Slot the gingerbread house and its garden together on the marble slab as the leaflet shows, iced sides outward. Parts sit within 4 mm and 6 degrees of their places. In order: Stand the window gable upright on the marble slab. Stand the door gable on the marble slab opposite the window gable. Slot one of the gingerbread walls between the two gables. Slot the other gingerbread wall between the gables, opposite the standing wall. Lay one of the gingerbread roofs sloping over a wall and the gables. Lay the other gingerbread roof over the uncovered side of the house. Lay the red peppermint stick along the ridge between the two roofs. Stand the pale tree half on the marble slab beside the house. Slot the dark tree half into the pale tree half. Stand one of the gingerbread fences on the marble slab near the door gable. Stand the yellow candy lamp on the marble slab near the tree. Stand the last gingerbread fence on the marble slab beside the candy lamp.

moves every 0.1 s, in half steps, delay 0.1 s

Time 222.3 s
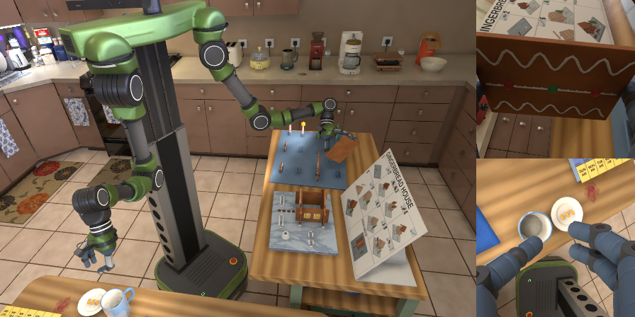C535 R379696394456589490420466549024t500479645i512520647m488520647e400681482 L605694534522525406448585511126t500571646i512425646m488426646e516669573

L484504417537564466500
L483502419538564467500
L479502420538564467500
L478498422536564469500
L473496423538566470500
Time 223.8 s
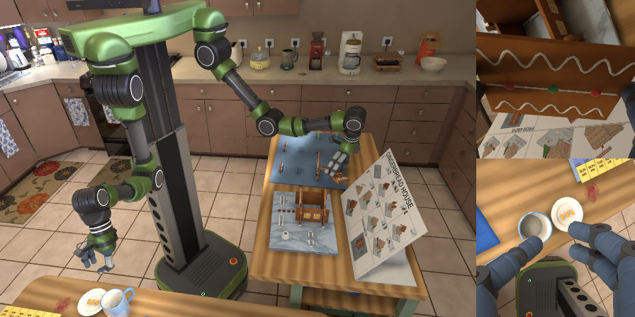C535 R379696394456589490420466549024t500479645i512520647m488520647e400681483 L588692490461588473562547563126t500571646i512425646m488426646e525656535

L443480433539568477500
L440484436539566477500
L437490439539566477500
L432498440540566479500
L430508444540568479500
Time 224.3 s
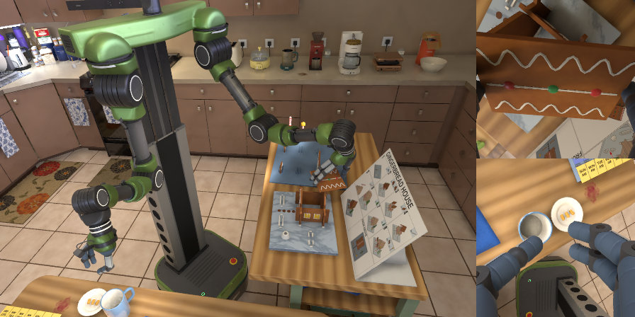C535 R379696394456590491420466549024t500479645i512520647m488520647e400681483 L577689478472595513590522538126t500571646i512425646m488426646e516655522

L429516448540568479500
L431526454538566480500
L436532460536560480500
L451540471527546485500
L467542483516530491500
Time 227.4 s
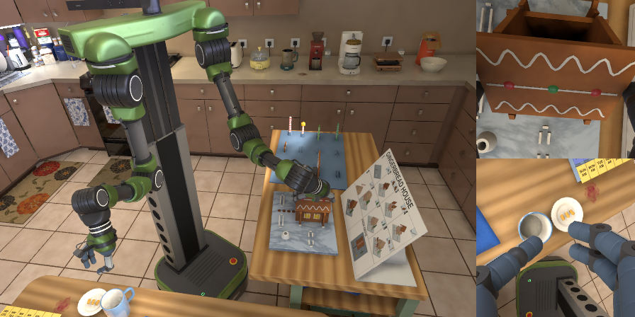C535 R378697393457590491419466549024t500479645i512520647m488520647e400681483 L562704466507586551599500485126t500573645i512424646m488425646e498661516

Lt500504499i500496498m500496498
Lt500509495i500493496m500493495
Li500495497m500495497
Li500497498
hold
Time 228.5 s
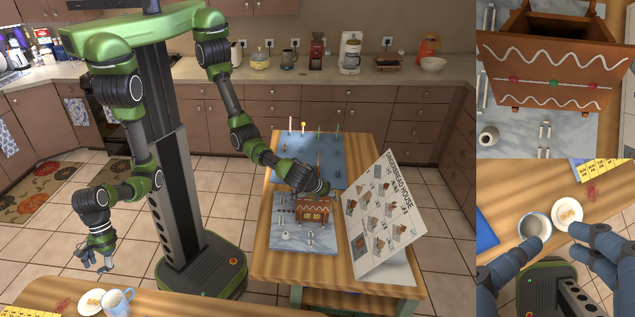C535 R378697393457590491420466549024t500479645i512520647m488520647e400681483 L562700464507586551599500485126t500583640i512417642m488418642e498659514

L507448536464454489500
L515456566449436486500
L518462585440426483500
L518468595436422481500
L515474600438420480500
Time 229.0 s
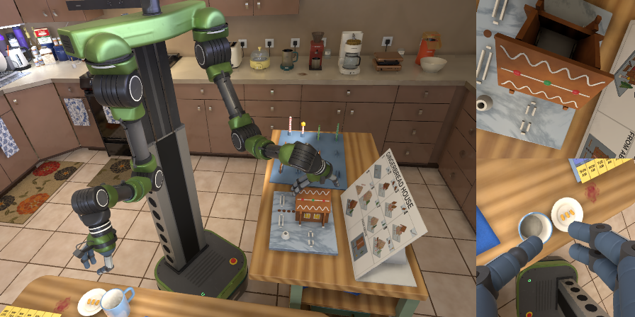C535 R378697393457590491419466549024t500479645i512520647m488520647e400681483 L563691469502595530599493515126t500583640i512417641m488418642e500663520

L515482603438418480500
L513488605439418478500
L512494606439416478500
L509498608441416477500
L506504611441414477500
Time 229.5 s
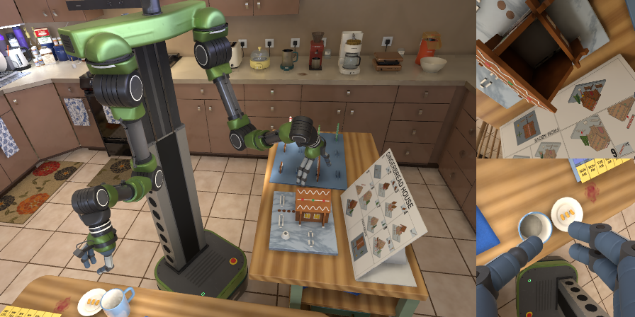C535 R378697394457590491420466549024t500479645i512520647m488520647e400681482 L566687487510599491575499566126t500583640i512417641m488418642e496672537

L504506612444414477500
L500510611445414479500
L499510609445412479500
L496510609446412480500
L495508607447410482500
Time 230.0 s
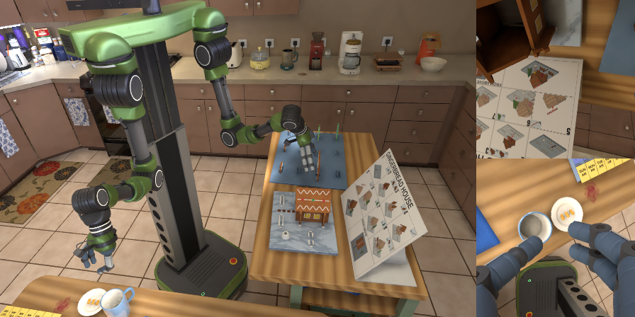C535 R379696394457590491420466549024t500479645i512520647m488520647e400681482 L568689507537587467530522593126t500583640i512417641m488418642e484680555

L492504607449410483500
L491502606447408485500
L489498604449406486500
L491498603449406486500
L490496601450406488500
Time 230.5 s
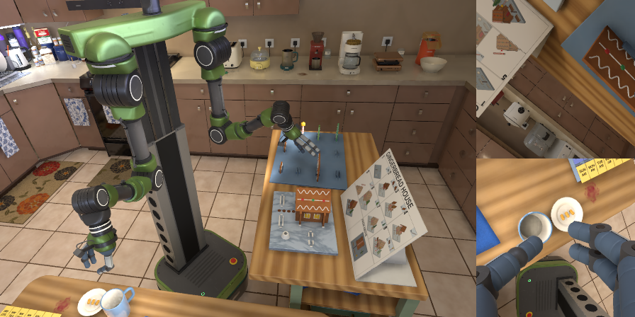C535 R379696394456590491420466549024t500479645i512520647m488520647e400681482 L567689527565570470480554582126t500583640i512417641m488418642e469681567

L488496600453406488500
L485494600453406488500
L485494600453406488500
L487494598451406486500
L486494597451406486500
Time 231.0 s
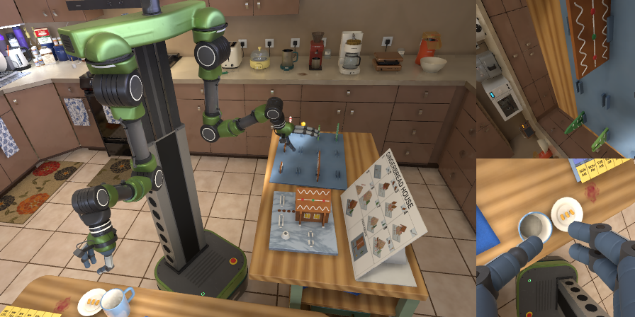C535 R379696394456590491420466549024t500479645i512520647m488520647e400681482 L566688546581558496447577536126t500583640i512417641m488418642e458681571

L486492597451406486500
L484492595453406488500
L484492595453404488500
L484492595453404485500
L484492595453404485500
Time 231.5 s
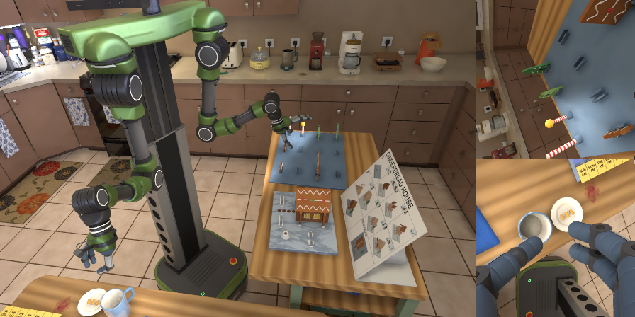C535 R378696394457590490420466549024t500479645i512520647m488520647e400681482 L563687565578555529450583476126t500583640i512417641m488418642e454680570

L483492594454406484500
L483492594454406484500
L482492595454406484500
L482494595454404484500
L482496595454404484500
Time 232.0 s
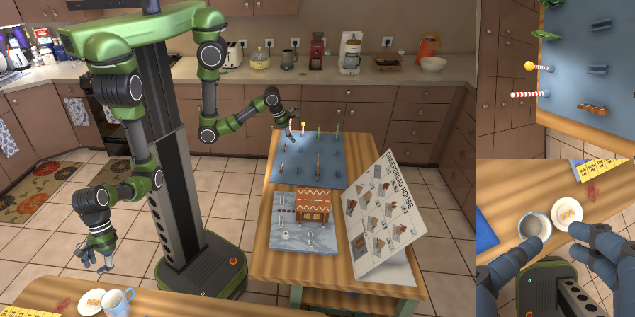C535 R378696394457590490420466549024t500479645i512520647m488520647e400681482 L560685584557561555489572431126t500583640i512417641m488418642e455680567

L479496595457404484500
L479494592457406484500
L478494590459408483500
L482492587462414483500
L485492574466426485500
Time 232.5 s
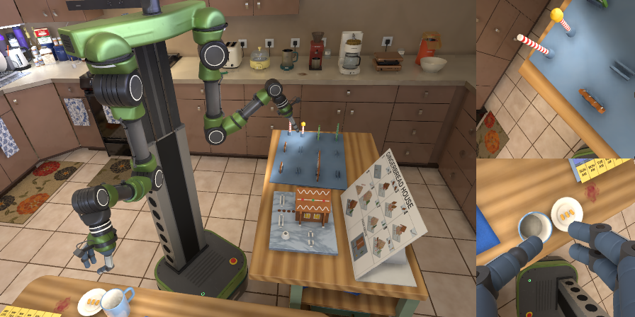C535 R379696394457590491420466549024t500479645i512520647m488520647e400681482 L556685602526575561543547423126t500583640i512417641m488418642e462681565

L487494561474440488500
L491496539482462492500
hold
L497498508
hold
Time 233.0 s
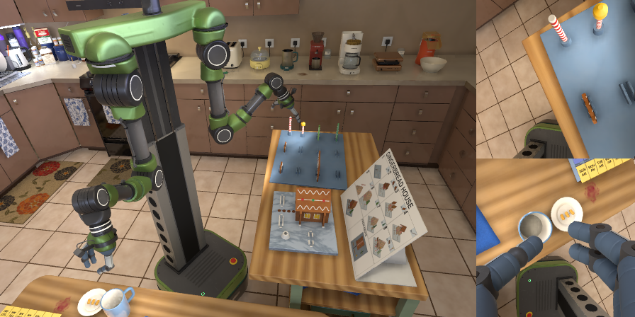C535 R379696394456590490420466549024t500479645i512520647m488520647e400681482 L553684612511583554573531439126t500583640i512417641m488418642e469681567

hold
B500501500
B499505502
B497514506
B494525510
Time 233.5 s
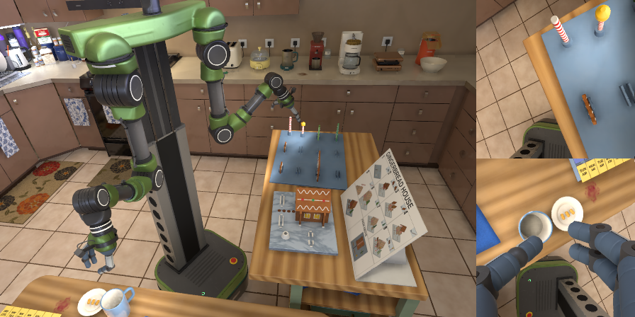C535 R379697394457590491419466548024t500479645i512520647m488520647e401681483 L553684614510583554574530440126t500583640i512417641m488418642e469681567

B491536514
B489545518
B487553521
B486560524
B484564526
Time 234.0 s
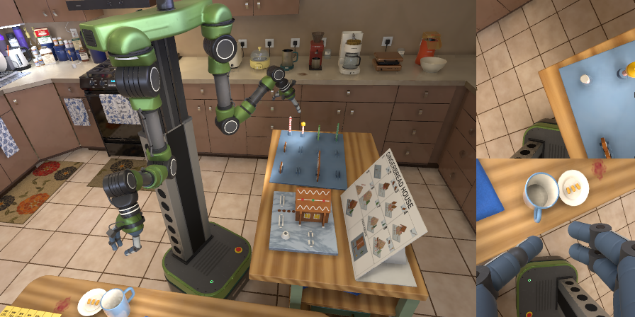C535 R397696413457590488417466544024t500479645i512520647m488520647e412681500 L558684642507583555577530444126t500583640i512417641m488418642e476681588

B484567527
B483568527
B483569528
B483567527
B484563526
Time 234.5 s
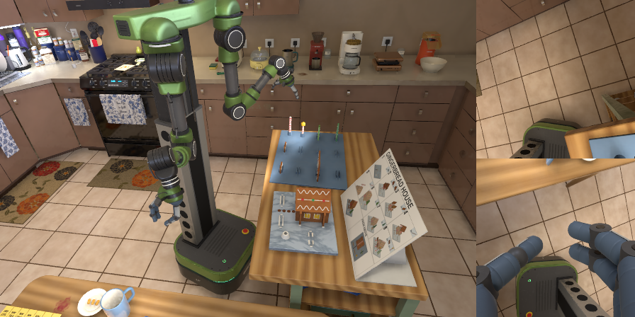C535 R424696444458590484413466535024t500479645i512520647m488520647e429681531 L561684688502583555582530452126t500583640i512417641m488418642e484681625

B486557523
B488551521
B490543517
B492534514
B494523510
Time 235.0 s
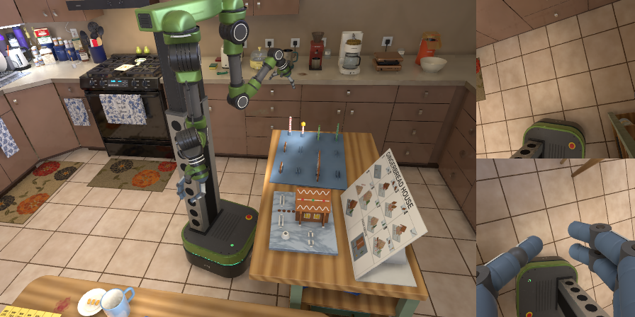C535 R442696470460589480410466529024t500479645i512520647m488520647e441681559 L561685723498584555585530458126t500583640i512417641m488418642e489681657

B497513505
hold
hold
hold
hold
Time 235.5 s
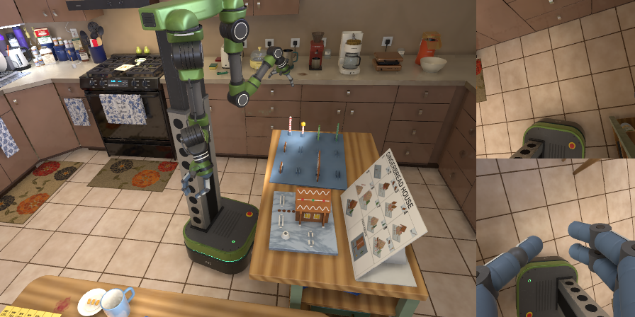C535 R444697474460590480410466527024t500479645i512520647m488520647e444681565 L560684729497583555586530459126t500583640i512417641m488418642e489681664

hold
hold
R514500507497494497500t500491500i500509500m500509500
R531504508498488494500t500483500i500517500m500517500
R561510516497476490500t500476500i500524500m500524500
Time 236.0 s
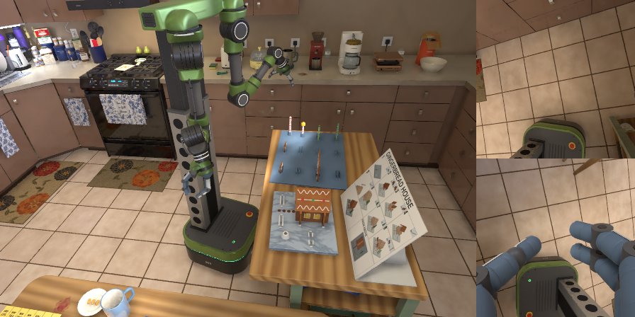C535 R445696474461590479410467527032t500475645i512524647m488523647e444681565 L560684729497583555586530459126t500583640i512417641m488418642e489681664

R589516524495466485500t500473500i500527500m500527500
R610516530492458481500t500472500i500528500m500528500
R621516533490454479500t500472500i500528500m500526500
R622514535489452478500t500478499i500523499m500523499
R623516536489452478500
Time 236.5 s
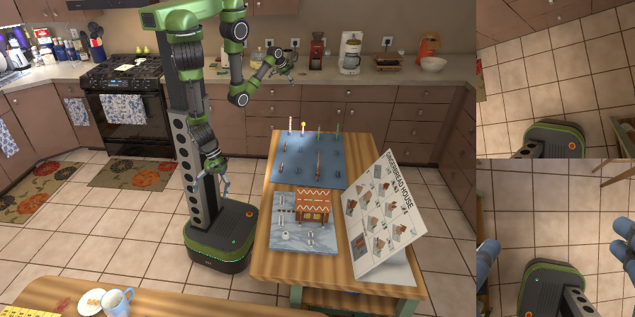C535 R464699478476592468403476506113t500434646i512564648m488563647e442681572 L560684729497583555586530459126t500583640i512417641m488418642e489681664

R623516536490452477500
R623518536490452477500t500498500
R625518538490452477500
R625518538490452477500
R625518541489452475500
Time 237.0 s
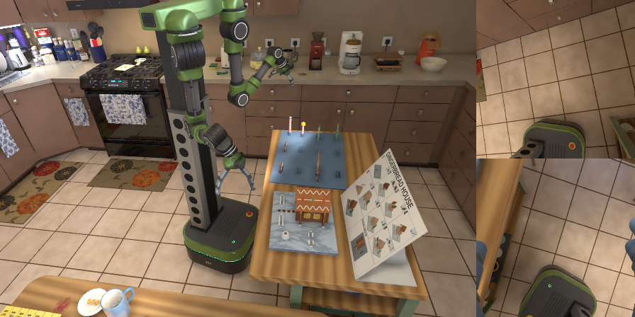C535 R488703485501591458403490476126t500425645i512574646m488574646e438680577 L560684729497583555586530459126t500583640i512417641m488418642e489681664

R626518542489452475500
R624518546488454474500
R623518548488454474500
R619520553488454474500
R616520556487454472500
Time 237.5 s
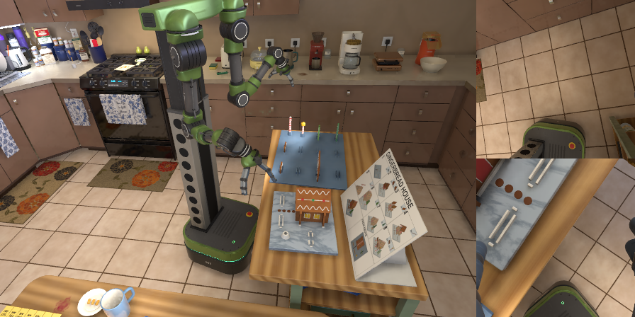C535 R513706493528585455415501448126t500425645i512574646m488574646e435680577 L560684729497583555586530459126t500583640i512417641m488418642e489681664

R613522561485456471500
R610522566484458469500
R607524572484460469500
R603524577481460469500
R597524582480462467500
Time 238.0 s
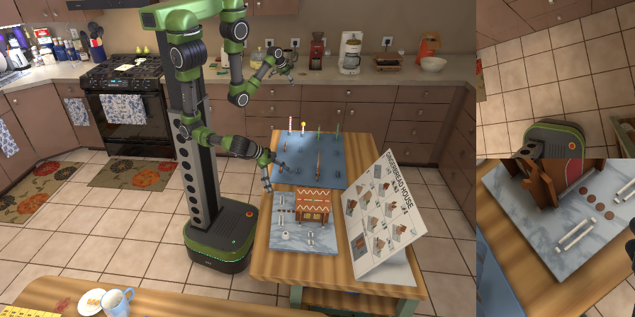C535 R536710505555573459433509426126t500425645i512574646m488574646e432680575 L560684729497583555586530459126t500583640i512417641m488418642e489681664

R594522588478462466500
R587522594478464466500
R583520600477464464500
R580522605477466464500
R578524609476468463500
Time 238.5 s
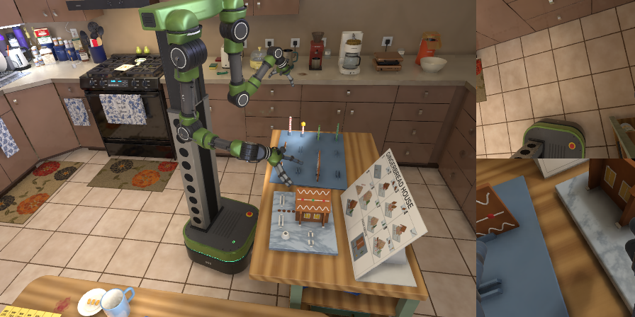C535 R554714523578553466455509411126t500425645i512574646m488574646e430680573 L560684729497583555586530459126t500583640i512417641m488418642e489681664

R577522614476470463500
R574520611476472466500
R561514595480476470500
R545512574483482477500
R528506547490488485500
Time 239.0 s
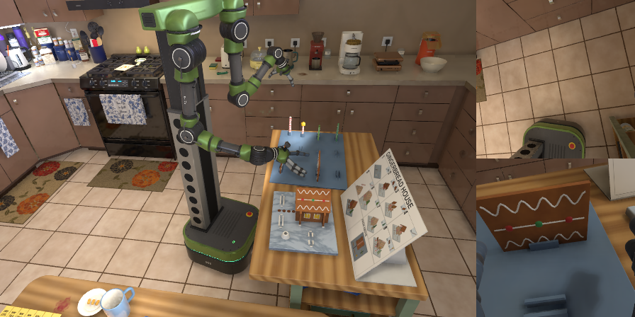C535 R569717543592529475474502404126t500425645i512574646m488574646e433681568 L560684729497583555586530459126t500583640i512417641m488418642e489681664

hold
hold
hold
hold
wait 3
R497498497
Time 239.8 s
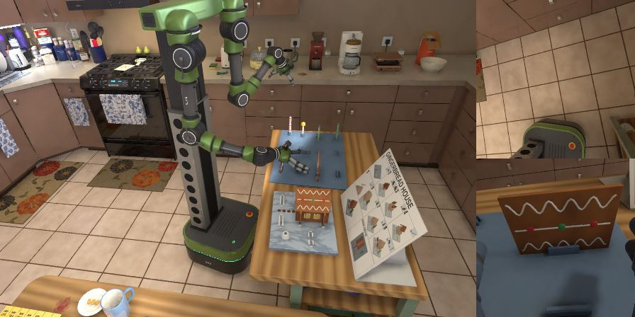C535 R571718548595524478478500403126t500425645i512574646m488574646e435681566 L560684729497583555586530459126t500583640i512417641m488418642e489681664

hold
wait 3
Rt500498500i500502500m500502500
Rt500491496i500509496m500509496
Rt500482489i500519489m500519489
Rt500477484i500524485m500524485
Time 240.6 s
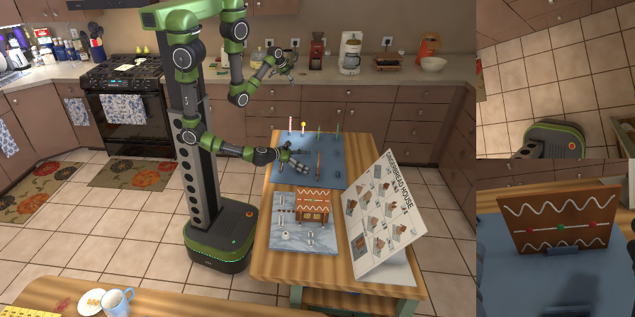C535 R571718547595524478478500403126t500422644i512577646m488577646e435681566 L560684729497583555586530459126t500583640i512417641m488418642e489681664

Rt500480485i500520485m500521485
hold
Ri500505495m500505495
hold
hold
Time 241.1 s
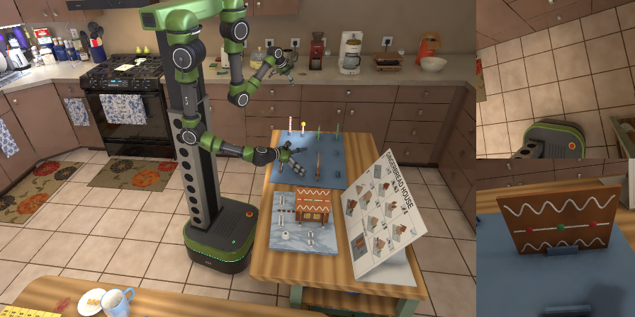C535 R571718547595524478478500403126t500397627i512601629m488600630e435681566 L560684729497583555586530459126t500583640i512417641m488418642e489681664

R503500495t500509506i500490506m500491505
R511502491t500513509i500487508m500487508
R522504486i500487509m500487509
R531508484t500510507i500491506m500495503
R541510483i500494504m500495504
R545512485t500503502i500497502m500497502
